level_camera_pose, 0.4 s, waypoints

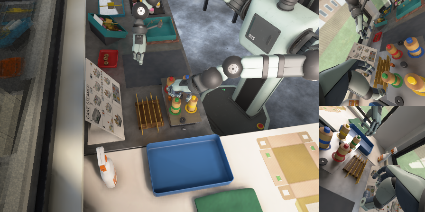R -49 731 753, 1 100 0, -8 0 -100, 24, tips 13 14 90, 14 65 91, 6 36 62, -8 34 55. L 109 720 545, 0 100 -1, 87 0 -49, 51, tips 12 -7 104, 20 -71 105, 5 -71 105, -9 -34 53. Base. Camera 929, 3 82 57, 100 -4 0
R488683438501600500492500400024t500500500i500500500m500500500r500500500 L527680386500600499587500451051t500500500i500500500m500500500r500500500 B500500500

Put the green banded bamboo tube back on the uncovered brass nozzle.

Rt500499500i501500500r500500499 L535675367500600499587500451050t500499500i500501500r500500502
